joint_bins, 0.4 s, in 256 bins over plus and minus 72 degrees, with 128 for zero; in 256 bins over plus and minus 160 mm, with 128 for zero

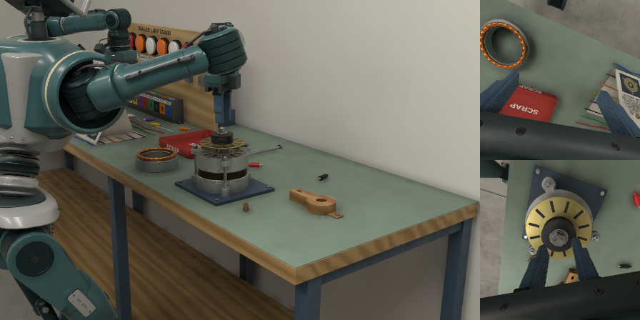R joints 117 47 -105 109 109 -89 119, 423 -193 1047, 0 -1 -100, 86 51 0, 33. L joints 119 61 -98 126 111 -96 74, 342 227 1064, 1 1 -100, -15 99 1, 110. Torso joints 380. Base. Camera -466 -1493 1412, 56 77 -29, 81 -59 0

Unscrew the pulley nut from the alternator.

124 129 126 130 124 132 129 77 128 128 128 128 128 128 128 255 128 128 128 128
